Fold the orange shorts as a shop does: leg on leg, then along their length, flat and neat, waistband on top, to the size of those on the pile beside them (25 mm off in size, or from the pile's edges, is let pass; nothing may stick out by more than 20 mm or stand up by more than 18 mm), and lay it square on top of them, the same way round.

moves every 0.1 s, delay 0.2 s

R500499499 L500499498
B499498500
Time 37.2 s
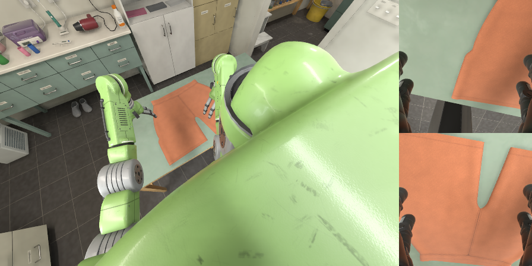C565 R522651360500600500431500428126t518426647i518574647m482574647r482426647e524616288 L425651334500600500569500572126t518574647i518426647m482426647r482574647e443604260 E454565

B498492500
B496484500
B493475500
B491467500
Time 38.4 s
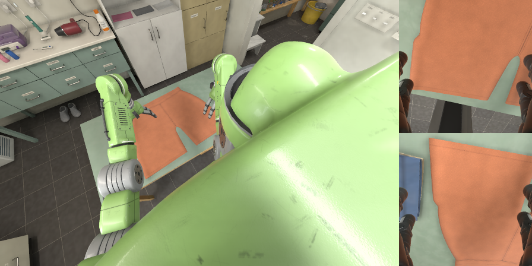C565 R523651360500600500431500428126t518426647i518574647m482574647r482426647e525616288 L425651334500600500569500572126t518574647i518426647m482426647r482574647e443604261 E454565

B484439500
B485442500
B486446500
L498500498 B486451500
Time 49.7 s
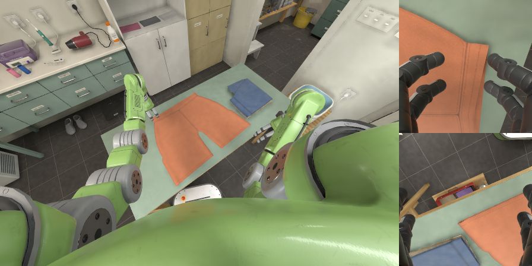C563 R590652324501600499402500480126t518426647i518574647m482574647r482426647e550616263 L423676373500600500437500578047t518532647i518468647m482468647r482532646e437614297 E488563

R503509495495502492500
R505511494494503490500e496505498
R505511494494503487500e496504497
R506511494494503485500
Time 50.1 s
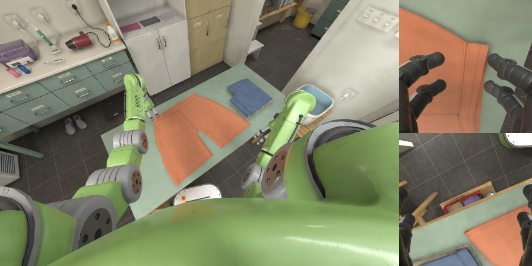C563 R591655322510599492402508483126t518426647i518574647m482574647r482426647e550618263 L423676373500600500437500578047t518532647i518468647m482468647r482532646e437614297 E488563

R507510495495503482500
R509509496496503480500e495510495
R509507498497502477500e495508493
R509504501498500475500
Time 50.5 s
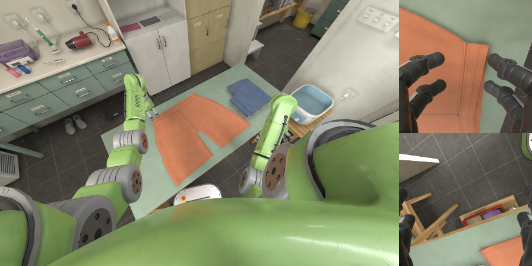C563 R595660320531594484405529486126t518426647i518574647m482574647r482426647e548621262 L423676373500600500437500578047t518532647i518468647m482468647r482532646e437614297 E488563

R508500506501498473500
R506495511505496471500
R502492516508493470500e497509487
R497488522511490469500
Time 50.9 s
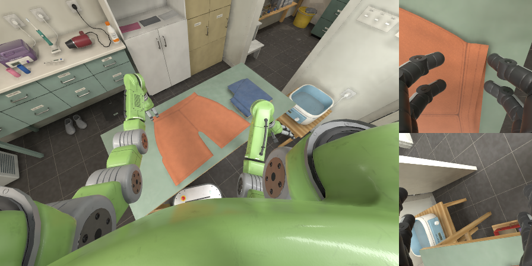C563 R600660322562576483422561485126t518426647i518574647m482574647r482426647e546625258 L423675373500600500437500578047t518532647i518468647m482468647r482532646e437614297 E488563

R489484528515485469500
R479480534519480471500
R467478538522475473500
R453478541524470476500
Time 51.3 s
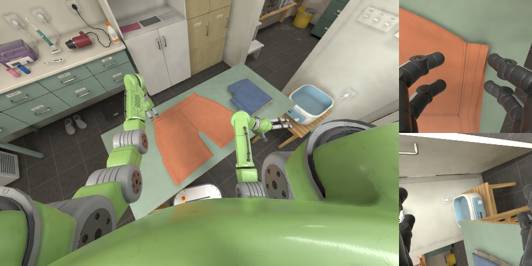C563 R598654333590543506457590489126t518426647i518574647m482574647r482426647e545630253 L423676373500600500437500578047t518532647i518468647m482468647r482532646e437614297 E488563

R436480540525464480500
R420482536525458484500
R404488528523452488500
R389495517520447491500
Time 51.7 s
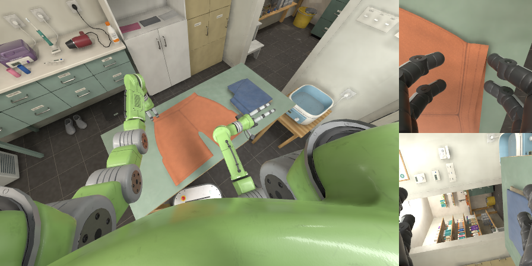C563 R571643353580500561490598514126t518426647i518574647m482574647r482426647e550635244 L423676373500600500437500578047t518532647i518468647m482468647r482532646e437614297 E488563

R374505502514442493500
R365518484507438493500
R368530467499439489500
R382538456494445483500
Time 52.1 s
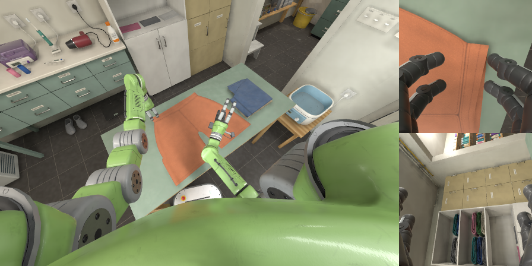C563 R527643358525478594485595526126t518426647i518574647m482574647r482426647e556636240 L423676373500600500437500578047t518532647i518468647m482468647r482532646e437614297 E488563

R404538455492455476500
R423532461495463470500
R438523470500469466500
R450517476505473464500
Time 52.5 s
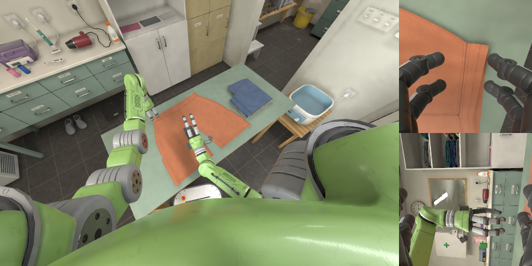C563 R476659340448493585502599510126t518426647i518574647m482574647r482426647e564636240 L423676373500600500437500578047t518532647i518468647m482468647r482532646e437614297 E488563

R458514476508474464500
R465513475509474466500e492500504
R471512473510473467500e492499505 L501499499
R477511471512472468500e491497506 Le500498501
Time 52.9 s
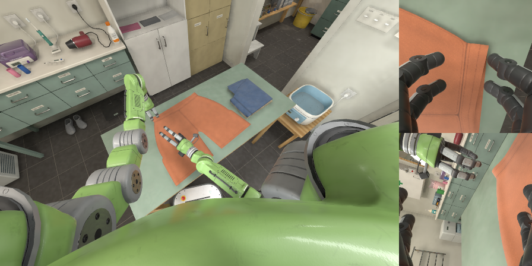C563 R458668330424519562543586527126t518426647i518574647m482574647r482426647e561635242 L423676373500600500437500578047t518532647i518468647m482468647r482532646e437614297 E488563

R485513472512471469500e491496506 Le500500501
R493512473512471471500
R499511475513470473500
R506510476513470474500
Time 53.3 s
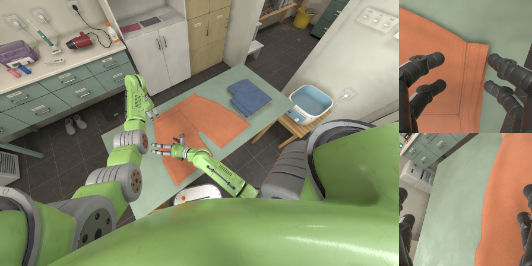C563 R451675319418543539558560555126t518426647i518574647m482574647r482426647e559635243 L424677373500600500437500578047t518532647i518468647m482468647r482532646e437614297 E488563

R511508479512471475500
R516506481512471476500
R520504484511471477500
R523503487510472479500
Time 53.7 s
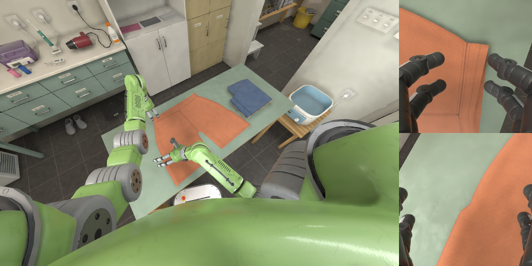C563 R455680307429569515541524588126t518426647i518574647m482574647r482426647e556634246 L424677373500600500437500578047t518532647i518468647m482468647r482532646e437614297 E488563

R525500490510472480500
R527499492509473481500
R528496495508474482500
R529495498507476483500
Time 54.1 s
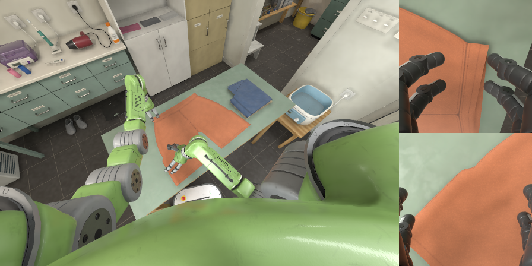C563 R464682303446584503513504599126t518426647i518574647m482574647r482426647e554632247 L424677373500600500437500578047t518532647i518468647m482468647r482532646e438614297 E488563

R529494500507477484500
R528493501506478485500
R526491502505480486500
R525490503504481487500
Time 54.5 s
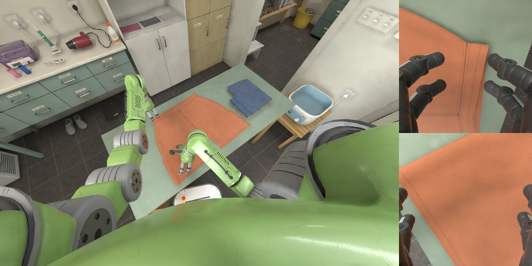C563 R477681301467594498479495598126t518426647i518574647m482574647r482426647e552630249 L424677373500600500437500578047t518532647i518468647m482468647r482532646e438614297 E488563

R523491504504483488500
R521491505504485489500
R519491505503486490500
R516491504502488492500
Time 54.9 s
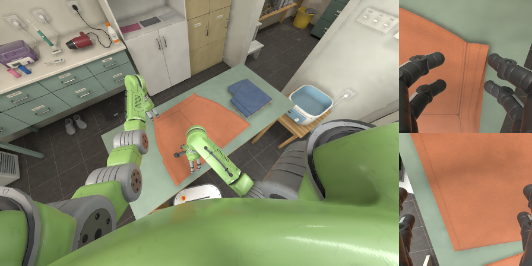C563 R488677303487599498452495588126t518426647i518574647m482574647r482426647e551628250 L424677373500600500437500578047t518532647i518468647m482468647r482532646e437614297 E488563

R514492503502491493500
R511493503502493494500
R509495502501494495500
R506497501500496497500
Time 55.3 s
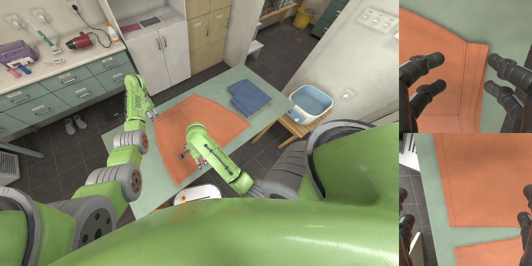C563 R494675305496600499441498581126t518426647i518574647m482574647r482426647e550627251 L424677373500600500437500578047t518532647i518468647m482468647r482532646e437614297 E488563

R503498500500498498500
R501499500
hold
hold
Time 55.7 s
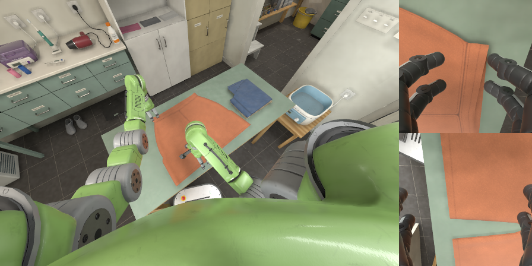C563 R496674305500600500437500577126t518426647i518574647m482574647r482426647e549626251 L424677373500600500437500578047t518532647i518468647m482468647r482532646e437614297 E488563

hold
hold
hold
R501499498
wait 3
R496501496t500504500i500496500m500496500r500504500 L500500499
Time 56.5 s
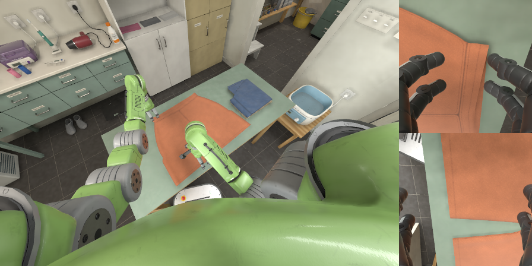C563 R496673305500600500437500578126t518426647i518574647m482574647r482426647e549626251 L424677373500600500437500578047t518532647i518468647m482468647r482532646e437614297 E488563

R492503492t500509500i500491500m500491500r500509500 L499502498
R489504489t500512500i500488500m500488500r500512500 L498503498
R488504489t500510500i500489500m500489500r500511500 L498503498
R487504488t500507500i500489500m500489500r500511500 L499503498
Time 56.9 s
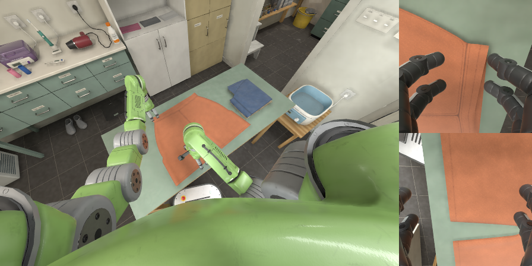C563 R493675303501600500437501578114t518435647i518565647m482565647r482435647e549626252 L423678373500600500437500578047t518532647i518468647m482468647r482532646e437615297 E488563

R486504487t500505500i500489500m500489500r500511500 L499503498
R485505487t500505500i500489500m500489500r500511500 L498504498
R485505487t500506500i500489500m500489500r500511500e498496503 L498504499e499501501
R484505486500500501500t500507500i500489500m500489500r500511500 L498504499
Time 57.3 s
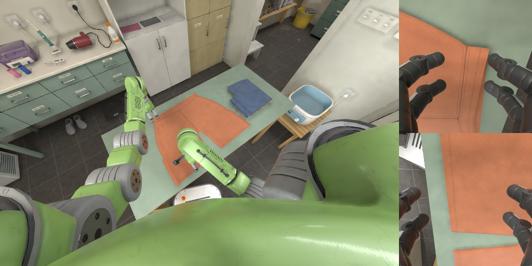C563 R488676299501600500437501578095t518442647i518554647m482554647r482446647e549626253 L423679372500600500437500578047t518532647i518468647m482468647r482532646e437615297 E488563

R484505485t500508500i500489500m500489500r500511500 L498503499
R483505485t500509500i500489500m500489500r500511500 L498504498
R483506485t500509500i500490500m500490500r500510500 L498505498
R483506484t500509500i500495500m500495500r500505500 L498505498
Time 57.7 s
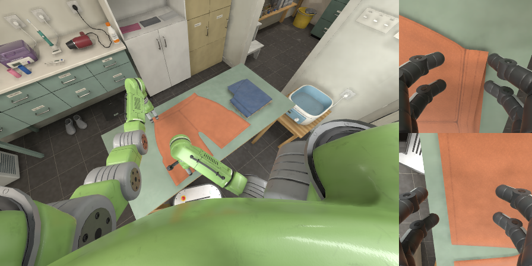C563 R482679293500600500437500578074t518451647i518541647m482541647r482459647e548625254 L422681372500600500437500578047t518532647i518468647m482468647r482532646e437615297 E488563

R483506484t500509500i500496500m500496500r500504500 L498505498
R484506485t500502500 L499504498
R484506486t500507499i500486497m500486497r500514497 L499504498
R484506485t500503500i500499500m500499500r500501500 L499504498
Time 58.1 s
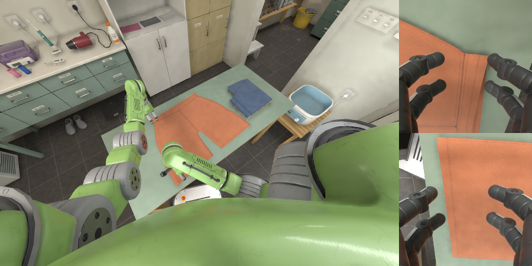C563 R474681287500600500437500578055t518462647i518534647m482534647r482466647e545626256 L421684372500600500437500578047t518532647i518468647m482468647r482532646e436616297 E488563

R485506486t500505500 L498504498
R486506487i500506501m500506501r500494501 L498504498
R486505487t500502500 L499504498
R487505488 L499503498500499500500
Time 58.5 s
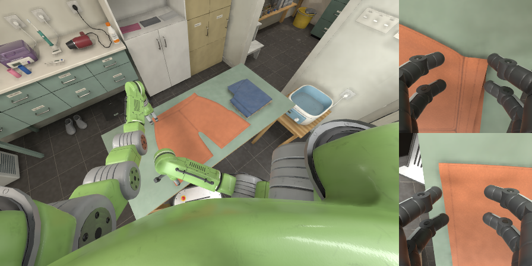C563 R468684282500600500437500578048t518467647i518530647m482530647r482470647e541626257 L420686372500600500437500578047t518532647i518468647m482468647r482532646e436616296 E488563

R488505488 L499502499
R489504489 L499502499
R491503491 L500502499
R495502494 L500501498
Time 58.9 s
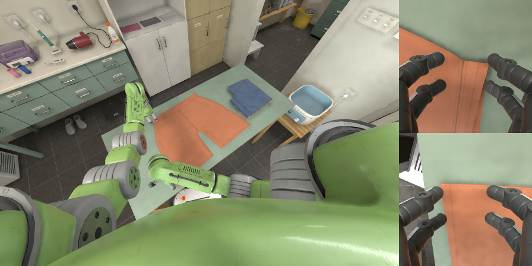C563 R462686277500600500437500578048t518468647i518532647m482532647r482468647e537626258 L419688371500600500437500577047t518532647i518468647m482468647r482532646e436616296 E488563

hold
hold
hold
hold
hold
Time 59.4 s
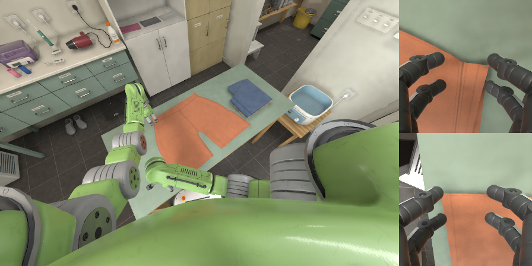C563 R460687275500600500437500578048t518468647i518532647m482532647r482468647e535627258 L419688371500600500437500577047t518532647i518468647m482468647r482532646e435617296 E488563

hold
R501499500
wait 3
R501503499 L501501499500500501500
R501505499500500501500 L501504500
R501506499499500501500 L501505499499500501500
R501507500 L501505499499500502500
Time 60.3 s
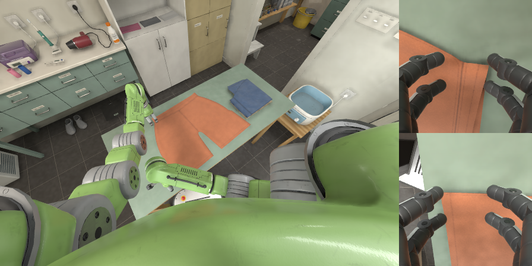C563 R461688275500600500437500578048t518468647i518532647m482532647r482468647e536627258 L419689371499600500437500577047t518532647i518468647m482468647r482532646e436616297 E488563

R502508500499500502500 L501506499499500502500
R502509499499500502500 L501507500
R502509499499500502500 L501507499499500501500
R501508499499500502500 L501508498499500502500
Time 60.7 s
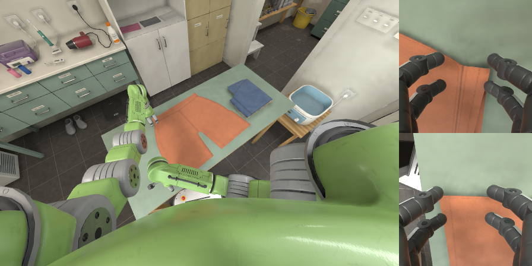C563 R461691275498600498437500578048t518468647i518532647m482532647r482468647e537628258 L419692371498600498437500577047t518532647i518468647m482468647r482532646e436615298 E488563

R502508499 L501507499499500502500
R501508499499500501500 L501507499
R501508499499500501500 L500506500500500501500
R501508499 L500506499
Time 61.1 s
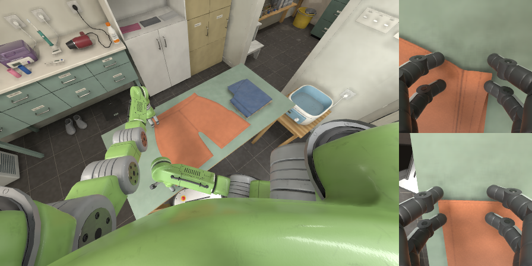C563 R461694275496600497437500578048t518468647i518532647m482532647r482468647e538629257 L419695371496600497437500578047t518532647i518468647m482468647r482532646e436614299 E488563

R501507499 L501505499
R501506499 L501505498
hold
hold
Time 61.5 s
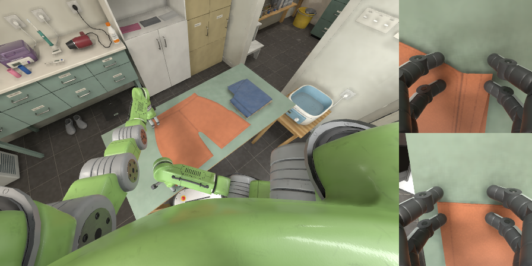C563 R461698275495600496437500578048t518468647i518532647m482532647r482468647e538630257 L419698371495600496437500577047t518532647i518468647m482468647r482532646e436613301 E488563

hold
R500502500t500503500i500497500m500497500r500503500 L501501498t500497500i500503500m500503500r500498501
R499502501t500505500i500495500m500495500r500505500 L502501497t500495500i500505500m500505500r500496500
R499502502t500505500i500495500 L503501496t500495500r500495500
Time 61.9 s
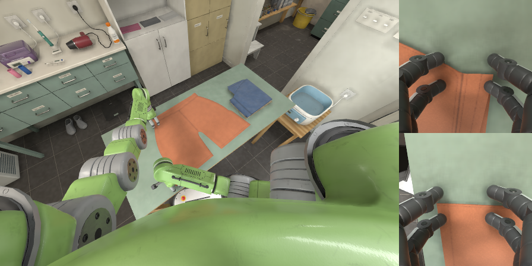C563 R461698275495600496437500578048t518468647i518532647m482532646r482468646e538630258 L419698372495600497437499578047t518532647i518468647m482468646r482532646e436613301 E488563

Rt500506500i500495500m500495500 L503501495t500495500i500505500m500505500r500495500
R500502501t500506500i500495500m500496500r500505500 L502501495t500495500i500505500m500505500r500495500
R499502502t500506500i500495500m500496500 L502501496t500495500i500505500m500505500r500496500
R499502502t500506500i500495500m500496500r500504500 L503501496499500500500t500495500i500505500m500505500r500495500
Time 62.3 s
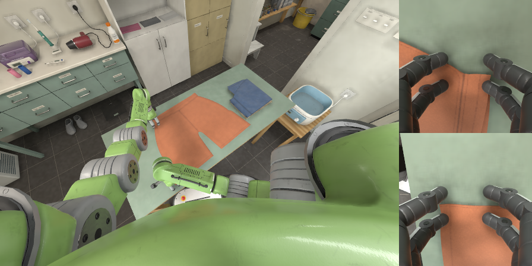C563 R460698276495600496437500578036t518475647i518527647m482528646r482471646e537630258 L420698371495600497437499577036t518526647i518474647m482472646r482528646e437615299 E488563

R499502501t500506500i500495500m500496501r500504501 L503500496t500495500i500505500m500505500
R499501501t500505500i500495500m500496501r500504501e499505501 L503500495t500495500i500505500m500505500r500496500
R499501502t500505500i500495500m500496501r500504501 L503501495t500495500i500505500m500505500r500496500
R499502502t500505500i500495500m500495500r500505500 L503501496t500495500i500505500m500505500r500495500
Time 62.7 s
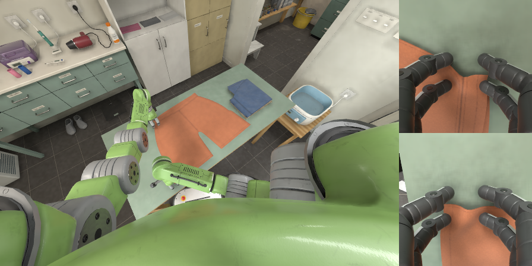C563 R459698277495600496437500578024t518481647i518522647m482524646r482474646e536630258 L420698370495600497437500577025t518520647i518479647m482476647r482525646e437615299 E488563

R499502501t500505500i500495500m500495500r500506500 L503500496t500495500i500505500m500505500
R499502501t500505500i500495500m500495500r500506500 L503501496t500495500i500505500m500505500r500495500
R499502501t500505500i500495500m500495500r500506500 L502501496t500495500i500505500m500505500r500495500
R499501501t500505500i500495500m500495500r500505500 L502500496t500495500i500505500m500505500
